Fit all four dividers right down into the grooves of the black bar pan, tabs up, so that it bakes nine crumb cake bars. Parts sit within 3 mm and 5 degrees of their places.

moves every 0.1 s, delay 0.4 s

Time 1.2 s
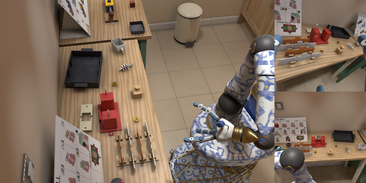C551 R563737397414530541546514588142t500418647i571541647m429541647e620674440

hold
R500498500
R500492500e500493500
R500485500e499484499
R500479500e500479500
R500475500e503479503
R500475501e503480503
R500477500e501480502
R499480500e500480500
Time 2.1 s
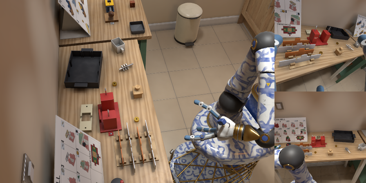C551 R563730397413530541546514588142t500418647i571541647m429541647e621668441

R499481500e499480499
R500481500e499480499
R500481500e499480499
R500480500e500480500
R500481500e500480500
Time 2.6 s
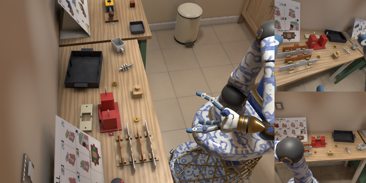C551 R563718397414530541546514588142t500418647i571541647m429541647e621657442

R500483500e498480498
R500488500e496481496
hold
hold
hold
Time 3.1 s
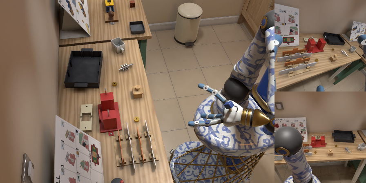C551 R563707397413530541546514588142t500418647i571541647m429541647e621646441

hold
hold
R500500501
R499502503498502499500
R498506507496506497500
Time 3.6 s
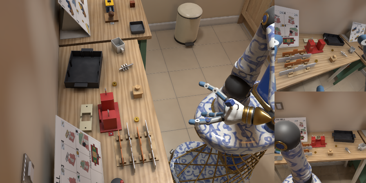C551 R563706397414530541546514588142t500418647i571541647m429541647e620643440

R498511511494510496500
R498516515491514494500e493499498
R499521519488518493500e491499499
R501524522486523493500e491499498
R505527523485528492500e490500497
R509528522483532492500e490500497
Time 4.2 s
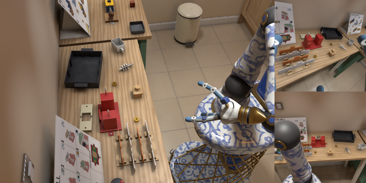C551 R562712402422539549559519579142t500418647i571541647m429541647e619643440

R513529519482536494500e490500497
R517528515482541495500e488500496
R519526510483545495500
R519524503484548497500
R518521496485551498500
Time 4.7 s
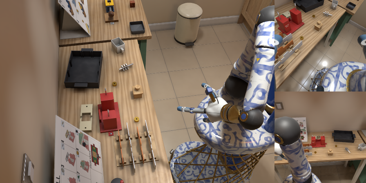C551 R567728415462565566593526527142t500418647i571541647m429541647e613643438

R514517489487554499500
R508513483489555500500
R500509479491555500500
R492505476492555500500e494501497
R484502476494554500500e496501496
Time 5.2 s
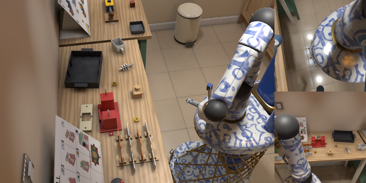C551 R579741414524584549574517434142t500418647i571541647m429541647e607643436

R475499473494560500500e497501496
R467496478494556500500e498500497
R465494486495548499500e498500498
R464493490495542499500e499500500
R464492494495538500500e500500501
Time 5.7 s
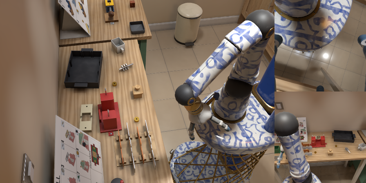C551 R574744400549587497481507402142t500418647i571541647m429541647e604644433

R467491498496533499500e501500501
R471491501496527499500e500500501
R475493502496521500500e500500502
R482495502497515500500e501500502
R489496502499509500500e501500502
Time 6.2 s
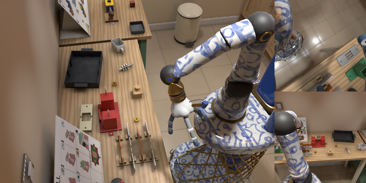C551 R554739393531584456417502444142t500418647i571541647m429541647e603644431

R495498501499504500500e501499502
Re500499502
hold
hold
B500499500
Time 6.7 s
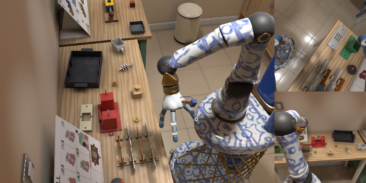C551 R545736394520582446406500467142t500418647i571541647m429541647e603644431

B501495500
B502487500
B502479500
R499500502500500500500 B503472500
B505465500
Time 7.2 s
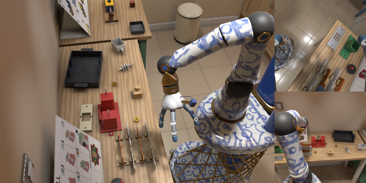C551 R545736394519582446406500467142t500418647i571541647m429541647e603644433

B506458500
B506452500
R501499501 B506448500
B506444499
B507442499
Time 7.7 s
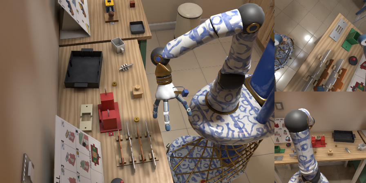C551 R537737410519582446406500467142t500418647i571541647m429541647e595644448

B508440500
B508440500
B507441500
B507444500
B506447500
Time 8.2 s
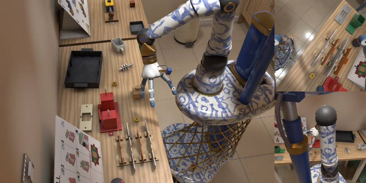C551 R523736438519582446406500467142t500418647i571541647m429541647e581644477

B506451500
B506456500
B505462499
R500500499 B503469499
B503476500
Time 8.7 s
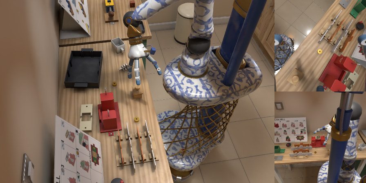C551 R509736466519582446406500467142t500418647i571541647m429541647e567644504

B502484500
B501493500
hold
hold
hold
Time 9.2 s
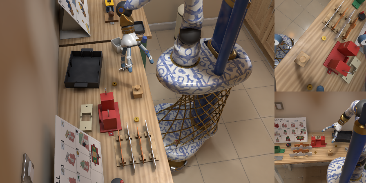C551 R502736480519582446406500467142t500418647i571541647m429541647e561644517

hold
hold
R502503492t500501500i499500500m501500500
R504507483500501500500t500507500i494497500m506497500
R507512472500502500500t500512500i490494500m510494500
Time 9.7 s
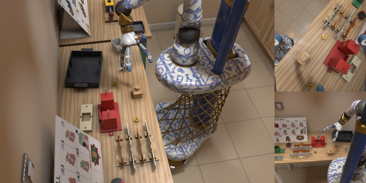C551 R502736480519582446406500467142t500418647i571541647m429541647e560644519

R510514464500503500500t500511500i490494500m510494500
R511516459500503500500t500509500i491495500m509495500
R511518457500503501500t500506500i491495500m509495500e505506471
R511518455500503501500t500505500i491495500m509495500
R512518455499503500500t500505500i491494500m509494500
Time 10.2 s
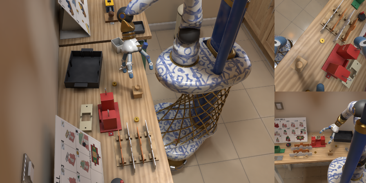C551 R505741469518582446405501469126t500429647i561535647m439535647e560645513

R511518456499504500500t500507500i491494500m509494500
R511518455499504501500t500508500i491494500m509494500e508512470
R512518455499503501500t500508500i490495500m510495500
R512517455499503501500t500508500i490495500m510495500
R510517455499503501500t500508500i490494500m510494500
